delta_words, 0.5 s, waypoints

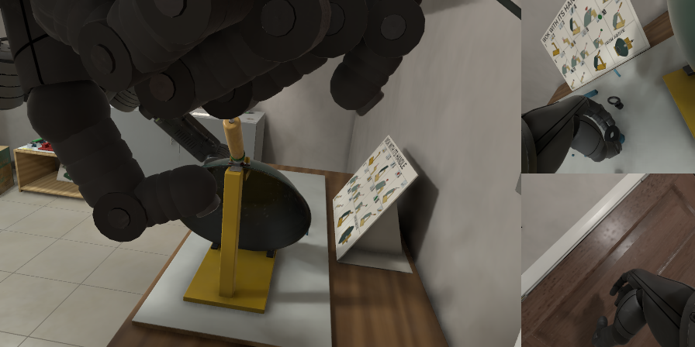R 9 31 92, 63 77 -10, 76 -64 -12, 23, tips 13 15 91, 14 64 91, 5 36 62, -9 33 56, -18 33 50. L 8 495 1019, 0 100 -1, -93 0 -37, 23, tips 13 -21 104, 20 -56 105, 5 -57 105, -8 -34 51, -18 -33 46. Base. Camera 538, 3 33 94, 100 -8 0

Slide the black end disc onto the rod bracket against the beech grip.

R right 0 open 1i500501501m500500500r500500500l500500500 L right 34 up 144 near 52 tipaway 7 cw 9 tipleft 2 close 14t499493499i500503499m500503500r500499499l500499499 B500500500
